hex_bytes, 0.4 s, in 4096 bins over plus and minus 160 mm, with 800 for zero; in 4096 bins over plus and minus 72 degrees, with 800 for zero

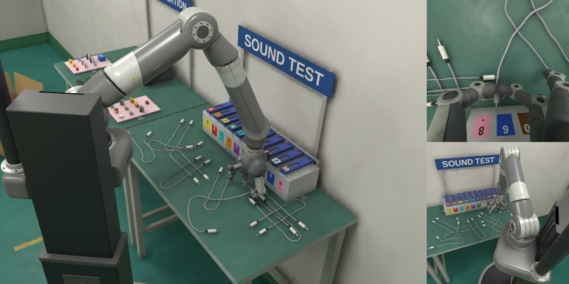R 152 1068 1248, 0 100 1, -43 -1 90, 0, tips 0 -13 158, 30 100 173, 0 8 160, -30 100 173. Base. Camera 1912, 1 57 82, 100 -1 0

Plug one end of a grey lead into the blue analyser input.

63087A85A8157FB748FFF800800800800800800800800800800800800800800800
